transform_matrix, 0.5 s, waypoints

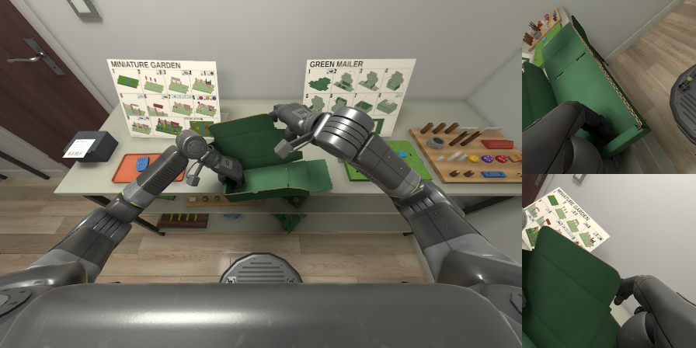R 444 -55 1028, 34 16 -93, 84 40 37, 83, tips 15 -2 124, 24 96 125, 6 96 125, -10 41 66, -22 39 59. L 396 107 820, 1 10 -99, 0 99 10, 7, tips 15 -35 123, 23 -56 124, 6 -57 123, -10 -44 55, -22 -42 51. Base. Head 0 55. Camera 78 0 1382, 55 0 -84, 0 -100 0
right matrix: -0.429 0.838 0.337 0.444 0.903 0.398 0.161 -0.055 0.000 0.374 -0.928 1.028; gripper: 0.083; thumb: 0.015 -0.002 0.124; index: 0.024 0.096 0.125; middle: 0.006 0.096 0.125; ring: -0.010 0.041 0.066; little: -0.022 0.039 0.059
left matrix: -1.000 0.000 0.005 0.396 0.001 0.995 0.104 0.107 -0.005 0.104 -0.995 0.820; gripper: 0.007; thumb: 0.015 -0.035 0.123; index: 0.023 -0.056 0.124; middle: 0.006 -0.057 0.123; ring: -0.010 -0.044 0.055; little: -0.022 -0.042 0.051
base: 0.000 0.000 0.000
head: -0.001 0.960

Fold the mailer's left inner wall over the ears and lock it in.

right matrix: -0.429 0.838 0.337 0.444 0.903 0.398 0.160 -0.055 0.000 0.373 -0.928 1.028; gripper: 0.082; index: 0.023 0.096 0.125; ring: -0.010 0.041 0.067; little: -0.021 0.039 0.059
left matrix: -1.000 0.001 -0.001 0.395 0.001 0.992 0.123 0.105 0.001 0.123 -0.992 0.820; gripper: 0.000; thumb: 0.016 -0.047 0.119; index: 0.022 -0.052 0.123; middle: 0.006 -0.054 0.122; ring: -0.010 -0.043 0.055
